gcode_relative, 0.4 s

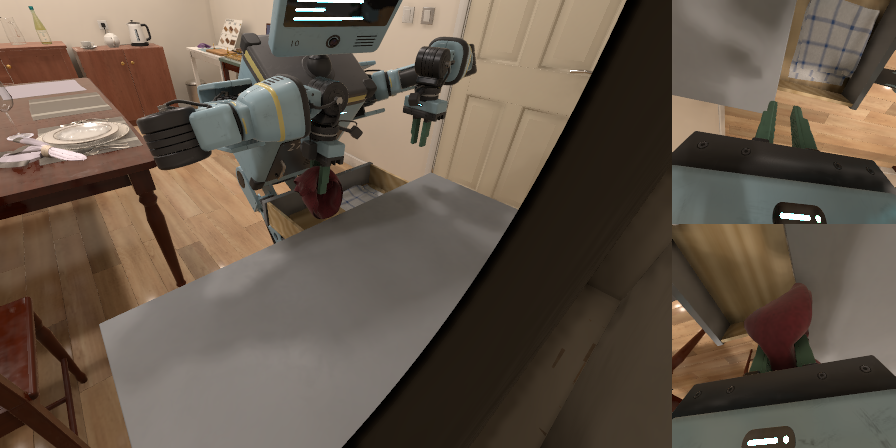R 394 -190 883, 0 -13 -99, 100 -5 1, 24. L 417 169 923, 0 0 -100, -100 0 0, 20. Base. Camera 930 -598 1253, -61 54 -58, 65 76 2

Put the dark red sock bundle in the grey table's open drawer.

T1 G91 G1 X-41.8 Y42.0 Z-49.9 A-1.0 B0.0 C3.1 S23.2
